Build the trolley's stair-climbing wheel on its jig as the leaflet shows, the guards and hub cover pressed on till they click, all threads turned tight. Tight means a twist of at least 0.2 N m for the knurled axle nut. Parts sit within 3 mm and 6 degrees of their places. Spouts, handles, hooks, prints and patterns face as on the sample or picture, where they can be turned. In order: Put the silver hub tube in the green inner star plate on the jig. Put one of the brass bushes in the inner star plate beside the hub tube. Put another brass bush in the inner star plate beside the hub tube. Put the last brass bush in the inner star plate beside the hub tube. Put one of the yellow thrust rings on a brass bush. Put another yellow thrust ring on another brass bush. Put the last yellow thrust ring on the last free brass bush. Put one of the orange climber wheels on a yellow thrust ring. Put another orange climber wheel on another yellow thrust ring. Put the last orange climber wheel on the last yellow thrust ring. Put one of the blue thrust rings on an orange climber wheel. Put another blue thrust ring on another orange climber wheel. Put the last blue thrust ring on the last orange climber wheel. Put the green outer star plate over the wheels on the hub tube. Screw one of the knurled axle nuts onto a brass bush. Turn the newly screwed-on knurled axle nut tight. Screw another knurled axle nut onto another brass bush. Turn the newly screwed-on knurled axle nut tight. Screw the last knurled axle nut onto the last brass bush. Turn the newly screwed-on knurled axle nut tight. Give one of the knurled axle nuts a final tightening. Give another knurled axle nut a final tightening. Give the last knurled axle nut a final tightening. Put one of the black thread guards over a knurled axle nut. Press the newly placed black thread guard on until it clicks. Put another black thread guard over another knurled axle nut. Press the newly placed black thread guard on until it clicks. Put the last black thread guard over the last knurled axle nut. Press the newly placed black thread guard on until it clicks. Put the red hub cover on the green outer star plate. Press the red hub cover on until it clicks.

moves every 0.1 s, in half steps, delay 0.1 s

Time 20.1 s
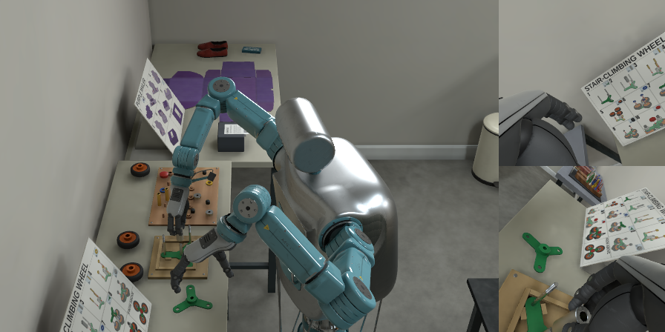C535 R450829633499600499467499406014t516533624i523561625m505563625e481760721 L479751502500600500596500529096t515512623i521394624m504394625e554747483

R504524498496500502500
R502524500e496500496
R500524500e493492493
R498528500e491494491
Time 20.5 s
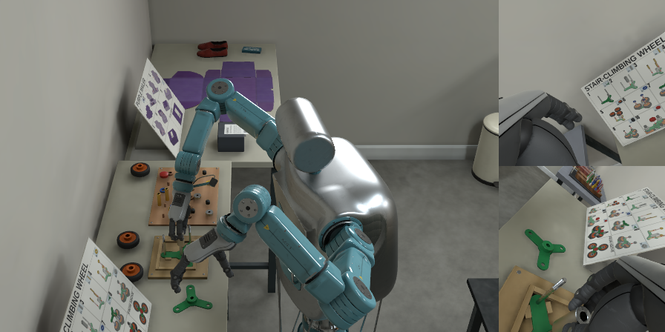C535 R451834633498600498467497406014t516533624i523561625m505563625e480760720 L479751502500600500596500529096t515512623i521394624m504394625e554747483

R500534500
R500538500
R500534500e487502487
R500528500e489496489
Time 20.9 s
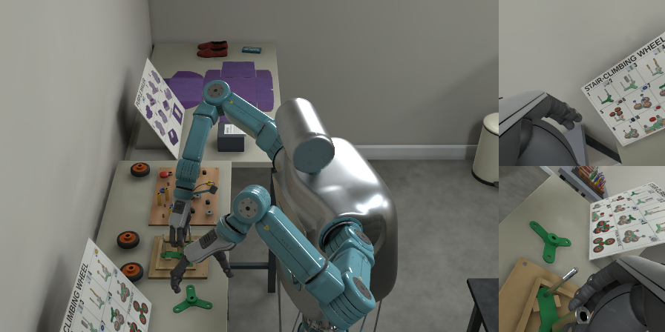C535 R451842633499600498467497406014t516533624i523561625m505563625e477761718 L479751502500600500596500529096t515512623i521394624m504394625e554747483

R500514500e493498491
hold
hold
hold
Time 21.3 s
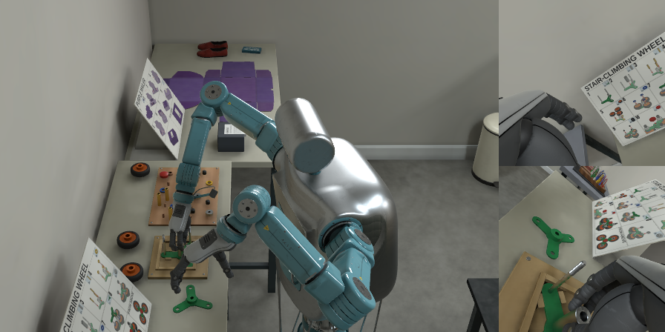C535 R450844633498600498467497406014t516533624i523561625m505563625e477760717 L479751502500600500596500529096t515512623i521394624m504394625e553747483

R502500500t499513496i499495498m500491496
Rt500504499i500498500m500497499
R500500500t500499500i500501500m500501500
R498496500t500499500i500501500
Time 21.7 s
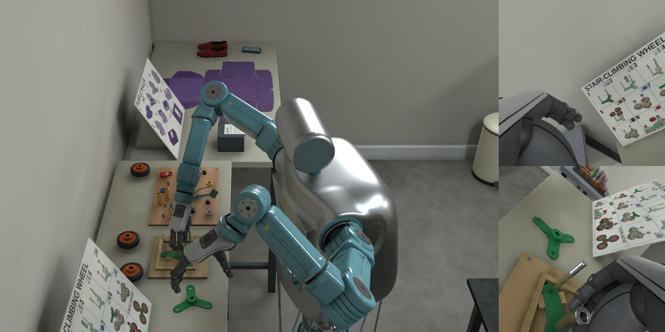C535 R451844633498600498467497406016t515531624i524561626m505564626e477761717 L479751502500600500596500529096t515512623i521394624m504394625e553747483

R500484500t500499500i500502500m500502500
R500470500t500498500i500503500m500502500
R500456500t500496500i500504500m500504500
R500448500m500503500
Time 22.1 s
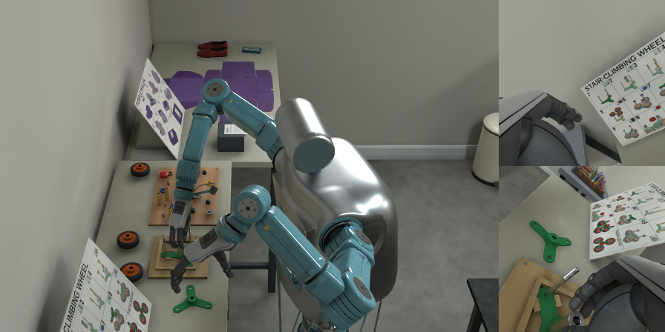C535 R451838633498600498467497406022t515529624i524565625m506566626e478758718 L479751502500600500596500529096t515512623i521394624m504394625e553747483

R500444500i500503500
R500446500
R500452500m501500500
R500462500
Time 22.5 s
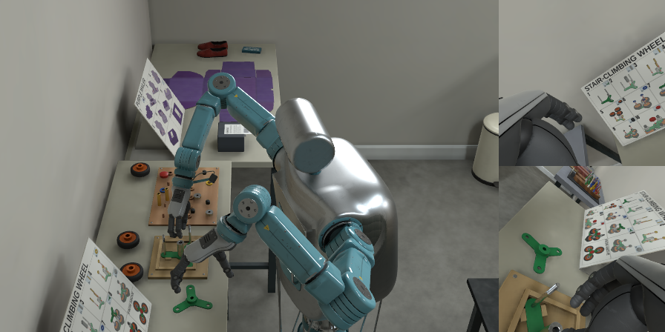C535 R451827633498600498467497406026t515526624i524567625m506568626e482754720 L479751502500600500596500529096t515512623i521394624m504394625e553747483

R500478500
hold
hold
hold
R498500502500502500500
